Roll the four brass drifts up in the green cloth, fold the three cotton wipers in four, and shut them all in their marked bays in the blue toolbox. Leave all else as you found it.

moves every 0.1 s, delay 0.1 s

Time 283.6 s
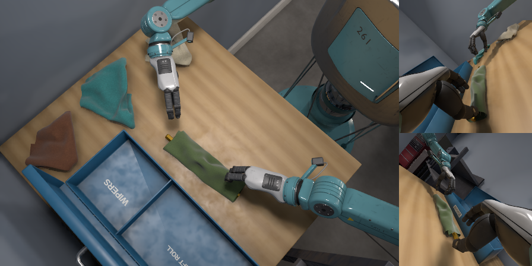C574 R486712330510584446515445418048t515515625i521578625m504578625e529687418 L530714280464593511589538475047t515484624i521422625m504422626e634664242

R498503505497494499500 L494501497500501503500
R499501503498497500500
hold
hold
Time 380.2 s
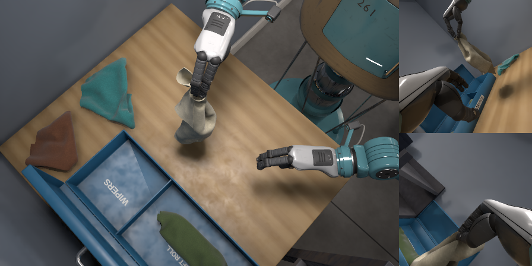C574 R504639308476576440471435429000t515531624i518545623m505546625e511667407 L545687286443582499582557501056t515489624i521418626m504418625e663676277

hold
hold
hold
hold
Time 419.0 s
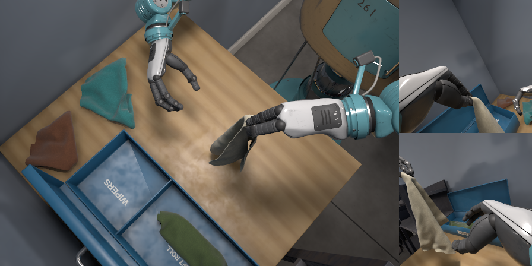C574 R495678323566546442442482420052t515513624i521580625m504580625e525680421 L525630291437577512576557530000t514464626i518452625m504452626e633636259

hold
hold
hold
hold
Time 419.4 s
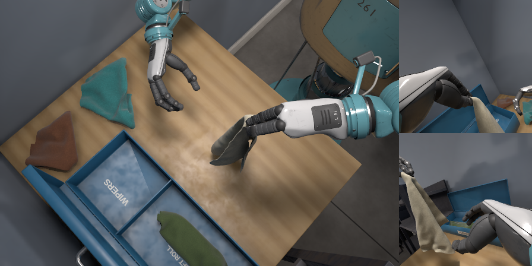C574 R495678323566546442442482420052t515513624i521580625m504580625e525680421 L525630291437577512576557530000t514464626i518452625m504452626e633636259

hold
hold
hold
hold
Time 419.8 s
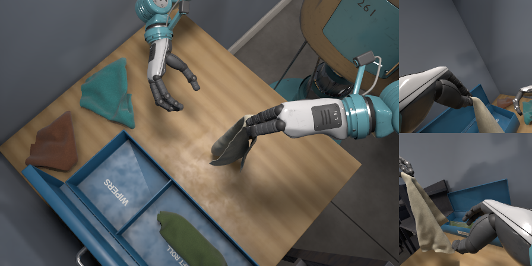C574 R495678323566546442442482420052t515513624i521580625m504580625e525680421 L525630291437577512576557530000t514464626i518452625m504452626e633636259

hold
hold
hold
hold
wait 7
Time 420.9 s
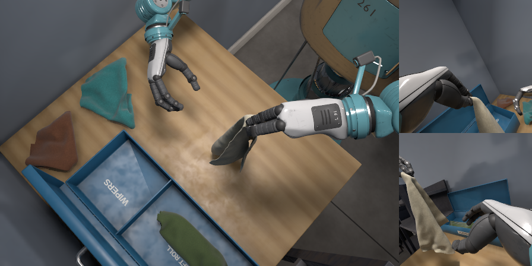C574 R495678323566546442442482420052t515513624i521580625m504580625e525680421 L525630291437577512576557530000t514464626i518452625m504452626e633636259

hold
hold
hold
hold
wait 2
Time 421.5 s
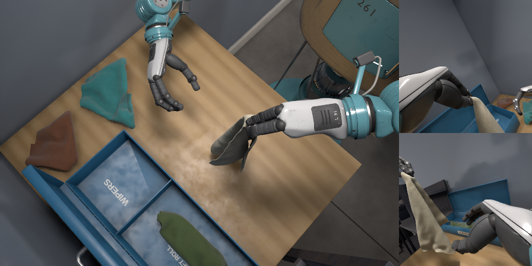C574 R495678323566546442442482420052t515513624i521580625m504580625e525680421 L525630291437577512576557530000t514464626i518452625m504452626e633636259

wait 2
R497501495499499498500t500501500
R494503488499498495500t500502500i500498500m500498500
R490506481498497492500t500505500i500497500
R489507476497496490500t500502500i500498500
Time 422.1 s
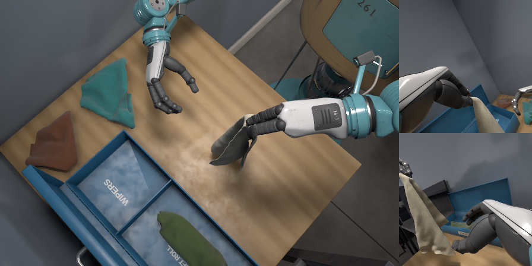C574 R494679320570542442443484419050t515514624i521579625m504579625e523679414 L525630291437577512576557530000t514464626i518452625m504452626e633636259

R490507472497495488500t500503500i500498500m500499500
R491507471497495488500t500508499i500494499m500497499
R494508471498496489500t499500500i500499500m500499500
R498508471498496489500t500505500i500496500m500497500
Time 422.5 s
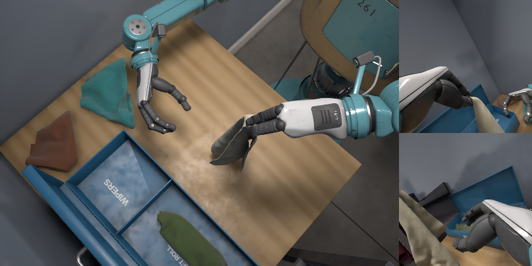C574 R490681309580526446447490416041t515520624i521574625m504577625e519674397 L525630291437577512576557530000t514464626i518452625m504452626e633636259

R504508472498496489500t500500501i500499501m500499501 L500500500
R509507473499496489500t500501500i500499500m501500500
R514507476500497491500t500507499i500495499m500497499
R519506479500497492500t500501500i500498500m500496500
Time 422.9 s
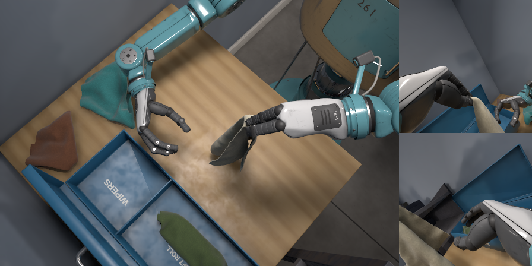C574 R493683297587511451451496413039t515521624i521573626m504576625e518665382 L525630290437577512576557530000t514464626i518452625m504452626e633636259

R519505483500498494500t500504500i500496500m500498500
R517503486500498496500t500498501i500500501
R514503491t500499500m500498500
R511501494500499499500i500501500
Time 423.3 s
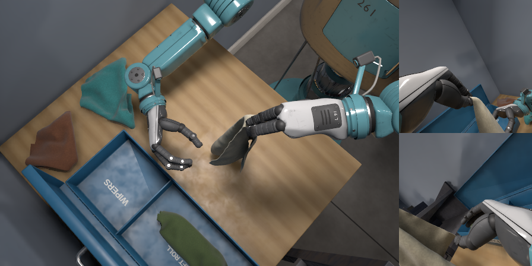C574 R500685290589504454454499411033t515524624i521570626m504573625e521666378 L525630291437577512576557530000t514464626i518452625m504452626e633636259

hold
hold
R500500500
hold
hold
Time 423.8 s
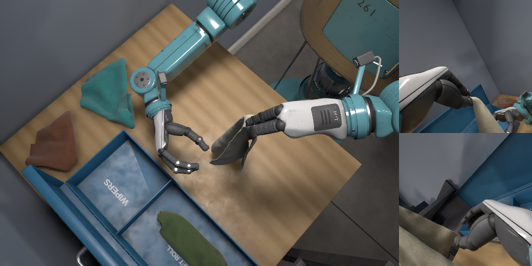C574 R502685289589504455455500411033t515523624i521571625m504571625e522667378 L525630291437577512576557530000t514464626i518452625m504452626e633636259

hold
hold
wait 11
R504501498
R508501496
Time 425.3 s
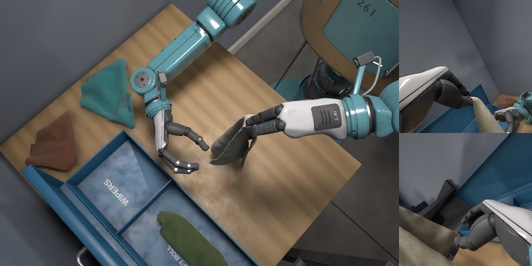C574 R503685289589504455455500411033t515523624i521571625m504571625e522667378 L525630291437577512576557530000t514464626i518452625m504452626e633636259

R512501494
R513501494i500499500
R512501494t500504500i500497500m500499500
R510501495t500502500m500498500
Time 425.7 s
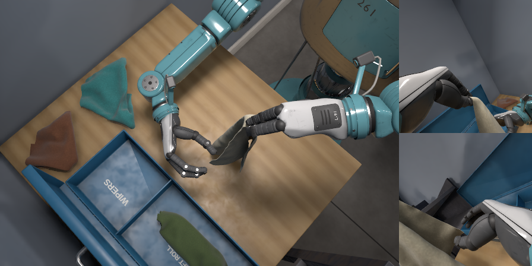C574 R508685286589504455455499411032t515523624i521570625m504571625e526671379 L525630291437577512576557530000t514464626i518452625m504452626e633636259

R508501496t500503500m500499500
R506500497t500507499i500495499m500497500
Rt500501500i500499500m499500500
R501500500t500506499i500496499m500498500
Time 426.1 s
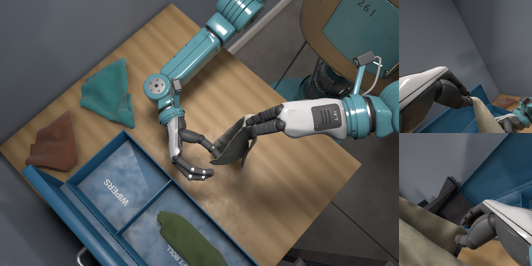C574 R511685285589504455455499411023t515529624i521565625m504568625e527673379 L525630291437577512576557530000t514464626i518452625m504452626e633636259

Rt500497500i500502500
Rt500502500i500496500m500495500
Rt500502501
Rt500502500m500495500
Rt500503500i500496500m500495500
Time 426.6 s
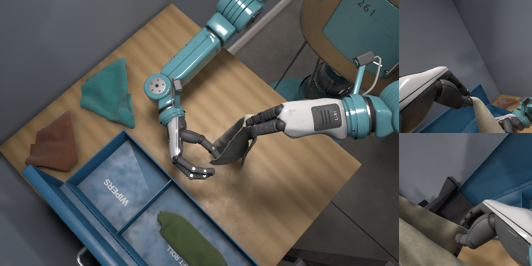C574 R511686285589504455455500411018t515530624i521563625m504564625e527673379 L525630291437577512576557530000t514464626i518452625m504452626e633636259

Rt500504500i500496500m500495500
Rt500503500i500496500m500495500
Rt500503500i500495500m500495500
Rt500503500i500496500m500495500
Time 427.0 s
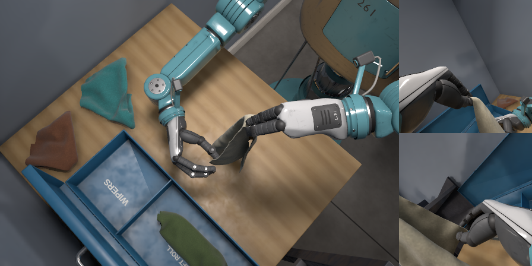C574 R511686285589504455455500411010t516533624i521558625m504558625e527673379 L525630291437577512576557530000t514464626i518452625m504452626e633636259

Rt500503500i500495500m500495500
Rt499504500i500495500m500495500
Rt499504500i500495500m500495500
Rt500504500i500495499m500495500
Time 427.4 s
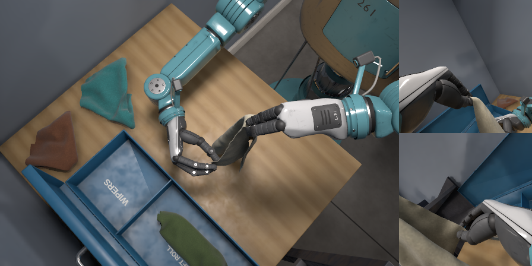C574 R511686285589504455455500411001t515537624i521553626m504553625e527673379 L525630291437577512576557530000t514464626i518452625m504452626e633636259

Rt500504500i500494499m500495500
Rt500506500
Rt500504499i500496499m500498499
Rt501510497i499494498m501496498
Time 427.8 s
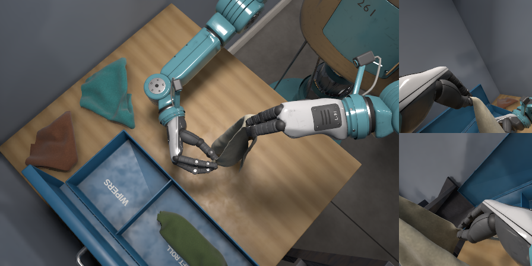C574 R511686285589504455455500411000t515537626i522551626m504549626e527673379 L525630291437577512576557530000t514464626i518452625m504452626e633636259

Rt502516494i499490496m501493496
Rt502520493i498487495m501492497
Rm501493497
hold
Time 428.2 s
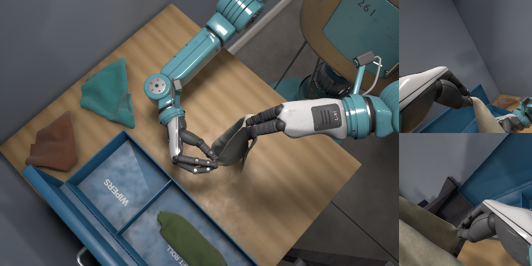C574 R511686285589504455455500411000t515538625i521549625m504548626e527673379 L525630291437577512576557530000t514464626i518452625m504452626e633636259

hold
hold
hold
hold
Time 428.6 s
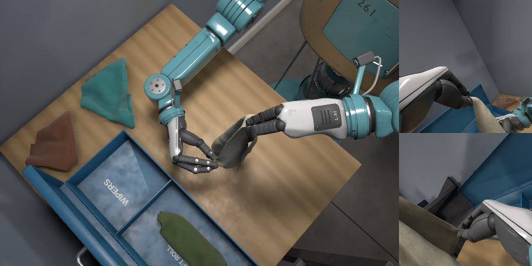C574 R511686285589504455455500411000t514538625i521549625m505548626e527673379 L525630291437577512576557530000t514464626i518452625m504452626e633636259

hold
hold
hold
hold
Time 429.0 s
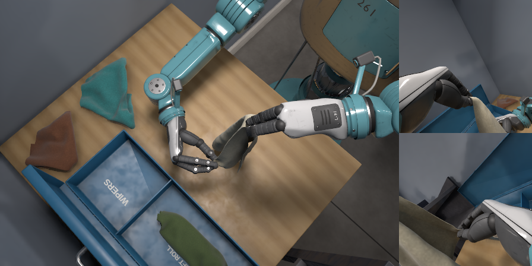C574 R511686285589504455455500411000t514538625i521549625m505548626e527673379 L525630291437577512576557530000t514464626i518452625m504452626e633636259

hold
hold
hold
hold
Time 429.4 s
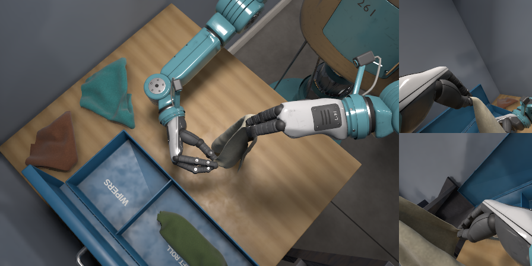C574 R511686285589504455455500411000t514538625i521549625m505548626e527673379 L525630291437577512576557530000t514464626i518452625m504452626e633636259

hold
hold
hold
hold
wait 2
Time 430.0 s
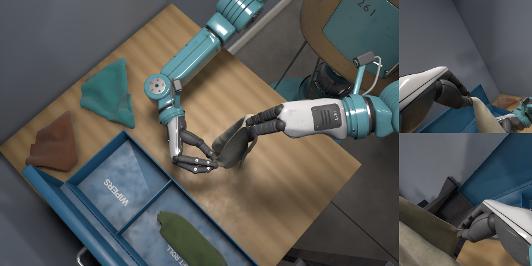C574 R511686285589504455455500411000t514538625i521549625m505548626e527673379 L525630291437577512576557530000t514464626i518452625m504452626e633636259

hold
hold
hold
hold
hold
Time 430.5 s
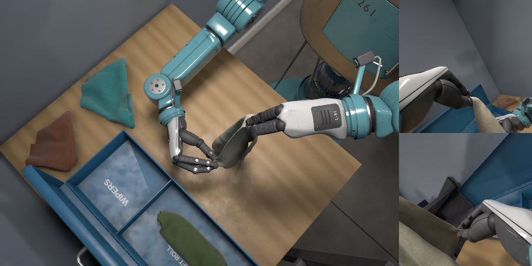C574 R511686285589504455455500411000t514538625i521549625m505548626e527673379 L525630291437577512576557530000t514464626i518452625m504452626e633636259

hold
R498499503501500503500 L501502498500500499500
R496497506502500506500 L502505496
R494495510502501509500 L502507494e506500498
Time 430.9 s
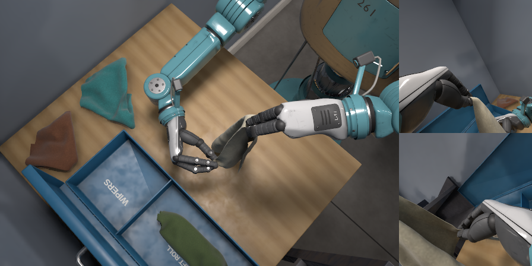C574 R510685286589507455455499411000t514538625i521549625m505548626e527673380 L525631290438577512577557530000t514464626i518452625m504452626e634636258

R492493512503501512500 L503509493499499499500
R491492513503501514500 L504510492
R491492512503501514500e490501519 L503511492500499499500
R492492512503501514500 L503511491500499499500
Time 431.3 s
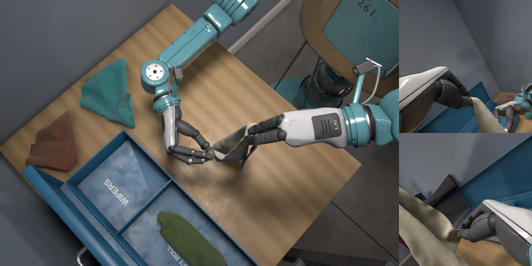C574 R506683291585524454454495411000t514538625i521549625m505548626e524675388 L527635287439578511577556530000t514464626i518452625m504452626e637637258

R492491511503501514500 L503511492499498499500
R492490511503501513500 L503510492499498499500
R492490510503502513500 L503510492500499498500
R491491510502502514500 L502511492500499498500
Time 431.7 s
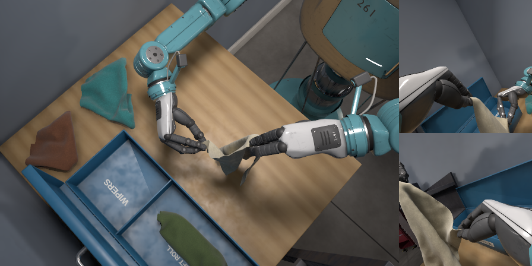C574 R503680296578543454454490412000t514538625i521549625m505547626e520674395 L528639283440579509577555532000t514464626i518452625m504452626e639639257

R492490509502502514500 L502512492
R493490508503502514500 L502511492500499499500
R493490508503502514500 L502511493499498499500
R493489507503503513500 L502511493499498499500
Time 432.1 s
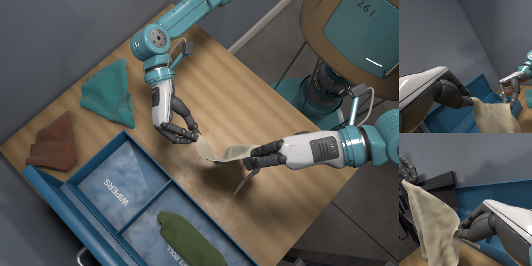C574 R499677299565560454454483413000t514538625i521549625m505547626e517673400 L529644280441580508578554533000t514464626i518452625m504452626e641641257

R493489507502503513500 L502511493
R493488506502503514500 L502511492500499499500
R493488506503503514500 L502512492500498498500
R493488505503504513500 L502511493
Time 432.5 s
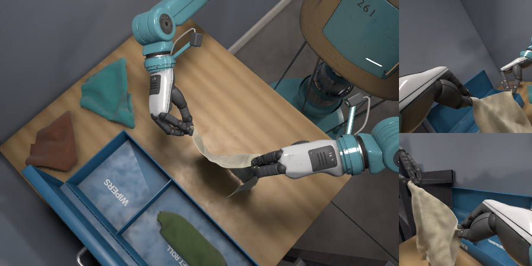C574 R495672302549574454454477414000t514538625i521549625m505547626e514670404 L530649277442581506578553534000t514464626i518452625m504452626e643643258

R493488505502504513500 L501511493499499499500
R493487504502504513500 L501511493499498499500
R493487503502504514500 L501511493500498499500e503500500
R493486502502504514500 L501511492500498499500e503500500
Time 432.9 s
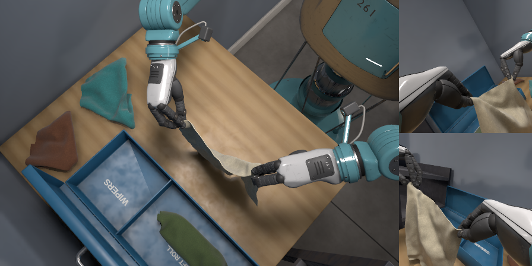C574 R492667304531583454453471416000t514538625i521549625m505547626e512667406 L530654274444582504578551536000t514464626i518452625m504452626e645644258

R493486502502504513500 L501511492499498498500
R493488502502504512500 L501512494
R494489501502504510500 L500509495500499499500
R496492500502503508500 L500506496
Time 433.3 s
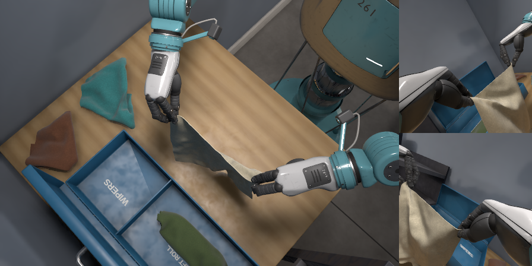C574 R488662305512589455455465418000t514538625i521549625m505547626e510665406 L531658271445584503578550537000t514464626i518452625m504452626e645645258

R498494500501502505500 L500504497
R499496500500501503500
L501501499
hold
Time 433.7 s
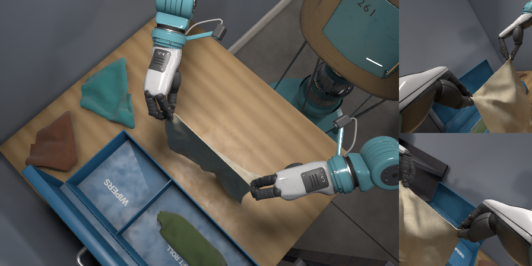C574 R487660305505590456455463419000t514538625i521549625m505547625e509664406 L531660270445584503578550537000t514464626i518452625m504451626e646646258

L500500500
hold
hold
hold
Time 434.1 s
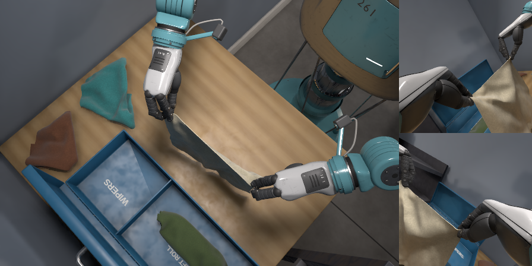C574 R487660305505590456455463419000t514538625i521549625m505547625e509664406 L531660270445584502578550537000t514464626i518452625m504451626e646646258

hold
hold
hold
hold
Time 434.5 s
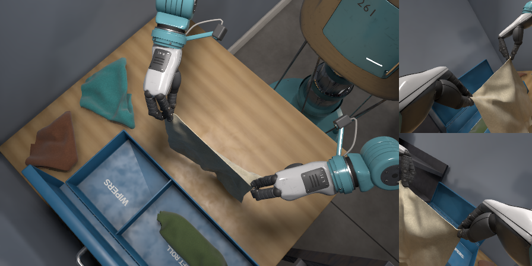C574 R487660305505590456455463419000t514538625i521549625m505547625e509664406 L531660270445584502578550537000t514464626i518452625m504451626e646646258

hold
hold
hold
hold
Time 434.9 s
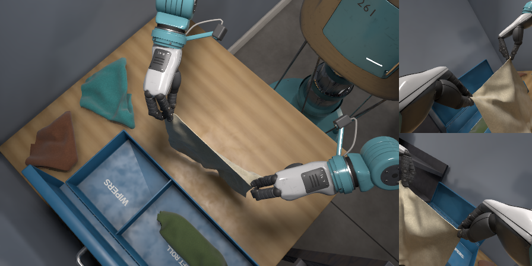C574 R487660305505590456455463419000t514538625i521549625m505547625e509664406 L531660270445584502578550537000t514464626i518452625m504451626e646646258

hold
hold
hold
hold
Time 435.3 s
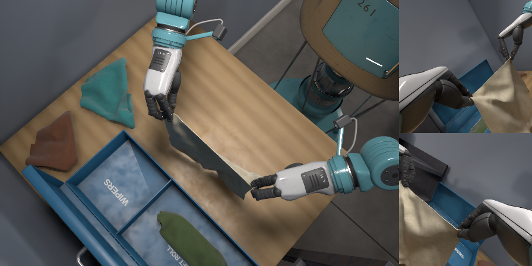C574 R487660305505590456455463419000t514538625i521549625m505547625e509664406 L531660270445584502578550537000t514464626i518452625m504451626e646646258

hold
hold
hold
hold
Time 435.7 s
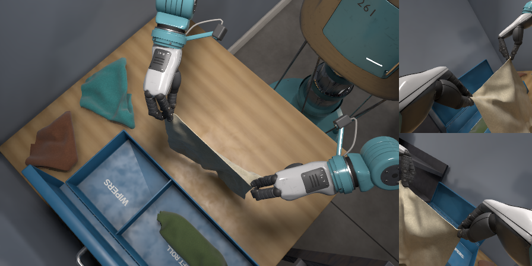C574 R487660305505590456455463419000t514538625i521549625m505547625e509664406 L531660270445584502578550537000t514464626i518452625m504451626e646646258

hold
hold
hold
hold
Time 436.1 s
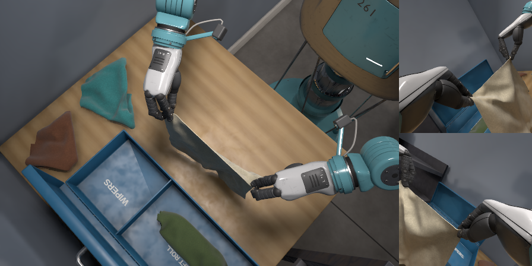C574 R487660305505590456455463419000t514538625i521549625m505547625e509664406 L531660270445584502578550537000t514464626i518452625m504451626e646646258

hold
hold
hold
hold
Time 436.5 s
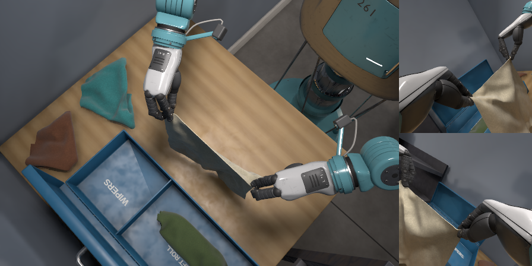C574 R487660305505590456455463419000t514538625i521549625m505547625e509664406 L531660270445584502578550537000t514464626i518452625m504451626e646646258

hold
hold
hold
hold
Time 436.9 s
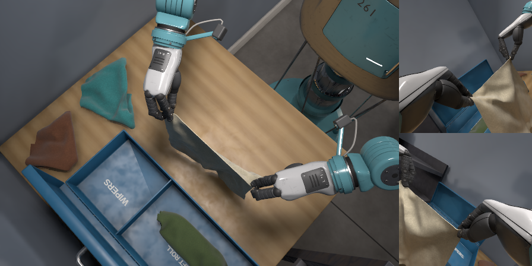C574 R487660305505590456455463419000t514538625i521549625m505547625e509664406 L531660270445584502578550537000t514464626i518452625m504451626e646646258

hold
hold
hold
hold
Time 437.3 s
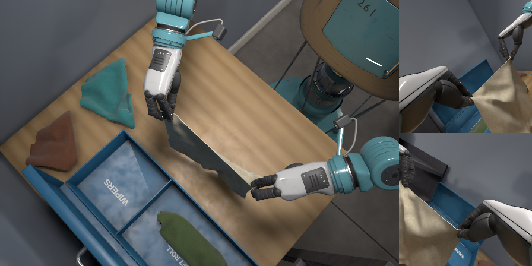C574 R487660305505590456455463419000t514538625i521549625m505547625e509664406 L531660270445584502578550537000t514464626i518452625m504451626e646646258

hold
hold
hold
hold
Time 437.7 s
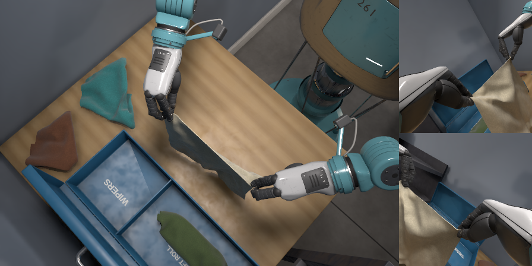C574 R487660305505590456455463419000t514538625i521549625m505547625e509664406 L531660270445584502578550537000t514464626i518452625m504451626e646646258

R500504501 L500503500500499499500
R500508501 L500507501
R500512502 L501512502
R501515503501500499500 L502515502
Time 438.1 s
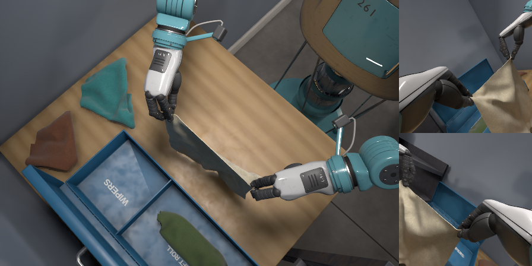C574 R487662305505590456455463419000t514538625i521549625m505547625e510665407 L531662270446584502578549538000t514464626i518452625m504451626e646647259

R503515504 L503515504501500499500
R505514506502500499500 L505514506501499498500
R507512509 L507512508500499498500
R508510510502500500500 L508510510500500498500
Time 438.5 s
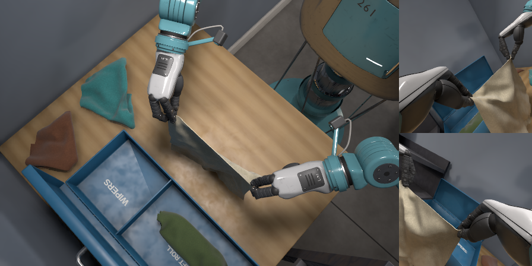C574 R488668308506591458454465418000t514538625i521549625m505547625e512668411 L533668272448585502579548539000t514464626i518452625m504451626e647651260

R509508511503500500500 L509508511500500497500
R509508511503500499500 L509509511
R509509511503500499500 L508509511501499498500
R508510510 L508509511501499497500
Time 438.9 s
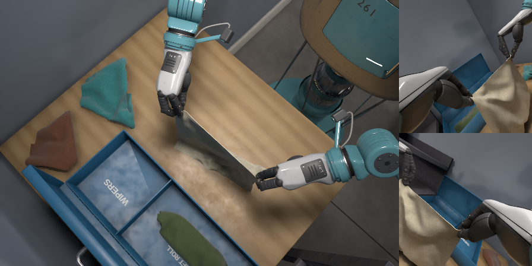C574 R492672312507592461454468417000t514538625i521549625m505547626e513669415 L536672276450587502580545539000t514464626i518452625m504451626e649653261

R508510510502500500500 L508510511501500497500
R508511510502500499500 L508511510501500497500e502502500
R508511510502500499500 L507511509501500497500e502502500
R508511509502500499500 L507510510501499497500e502503501
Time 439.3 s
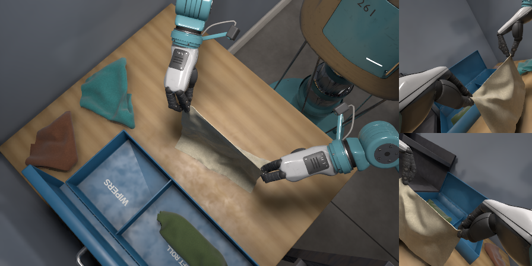C574 R496677317507593464454471416000t514538625i521549625m505547626e515671420 L540677281454589503582541541000t514464626i518452625m504451626e650654261

R508511509502500500500 L507511510501499497500
R508511509502500500500 L507512510501499497500
R507512509502500499500 L507512509
R507511509502500499500 L507511509501500497500
